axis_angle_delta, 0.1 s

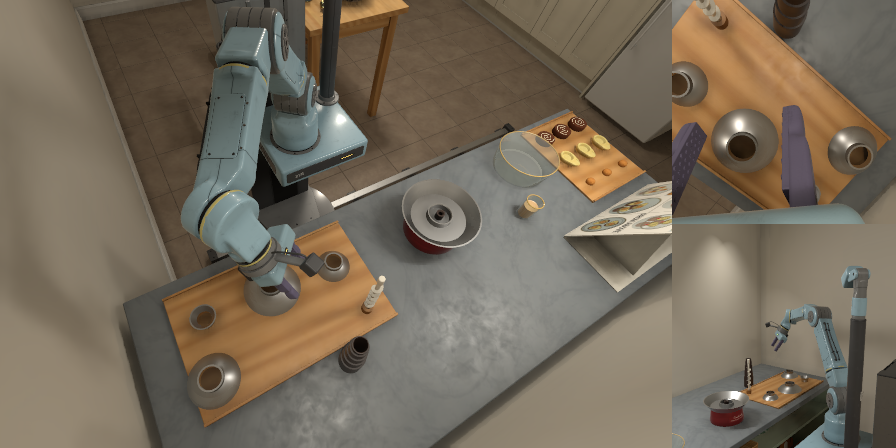R 625 -280 260, 44 30 -85, 76 -62 17, 60. Base. Camera 817 -353 831, -41 31 -86, 50 86 8

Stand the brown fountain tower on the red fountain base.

position: 2.8 0.9 -0.8; rotation: 0.29 0.01 -0.96 9.4
base: 0.0 0.0 0.0
